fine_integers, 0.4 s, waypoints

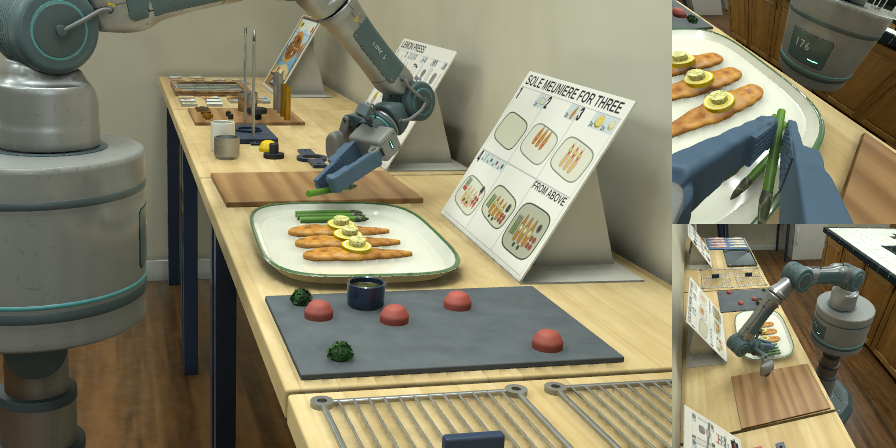R 501 131 65, -76 -38 -53, -44 90 -2, 10. Base. Camera 9 -1530 430, 29 93 -25, 96 -29 3
50121,13095,6481,4750,-20932,2844,969,0,0,0

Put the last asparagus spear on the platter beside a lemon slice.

49140,8037,5102,-639,-21284,581,718,2,6,0
